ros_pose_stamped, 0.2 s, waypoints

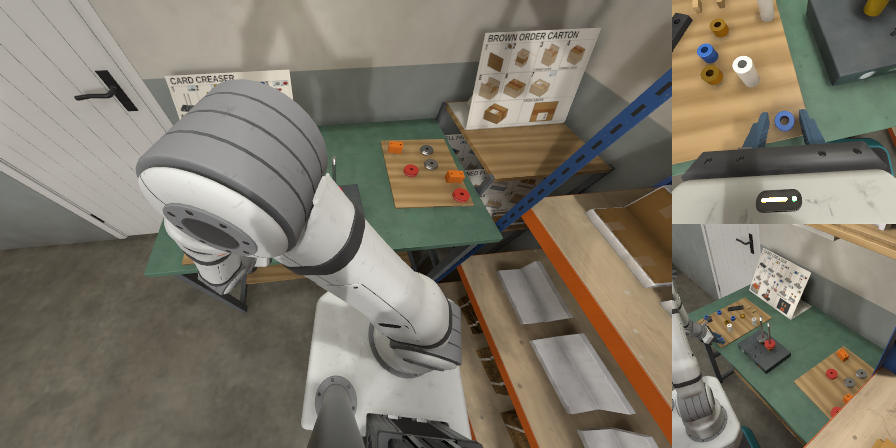R 273 410 29, 64 3 -76, 6 -100 1, 43. Base. Camera -8 157 646, 53 5 -85, 9 -100 0
pose: {position: {x: 0.2726, y: 0.4102, z: 0.0291}, orientation: {x: -0.939, y: -0.028, z: -0.343, w: 0.005}}
gripper: {position: 0.0429}
base: {forward: 0.0000, left: 0.0000, turn_left: 0.000}

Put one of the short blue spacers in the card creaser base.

pose: {position: {x: 0.2727, y: 0.4100, z: 0.0266}, orientation: {x: -0.939, y: -0.029, z: -0.343, w: 0.009}}
gripper: {position: 0.0029}
base: {forward: -0.0001, left: 0.0000, turn_left: 0.000}
